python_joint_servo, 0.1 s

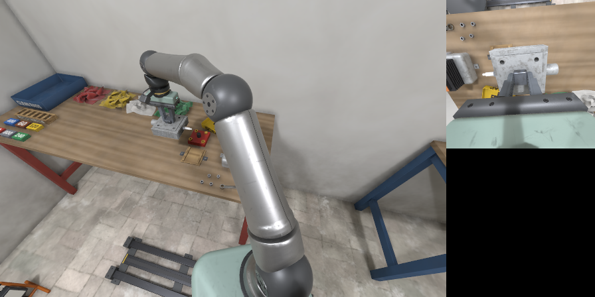R joints -13 41 21 63 -14 78 56, 616 262 218, 0 0 -100, 40 91 0, 28. Torso joints 470. Head -10 48. Camera 10 137 679, 65 -11 -75, -17 -99 0
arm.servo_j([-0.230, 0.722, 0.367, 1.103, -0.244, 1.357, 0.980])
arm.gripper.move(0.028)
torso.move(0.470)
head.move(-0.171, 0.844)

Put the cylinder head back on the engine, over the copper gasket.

arm.servo_j([-0.144, 0.614, 0.369, 1.237, -0.215, 1.329, 0.921])
arm.gripper.move(0.017)
head.move(-0.173, 0.844)
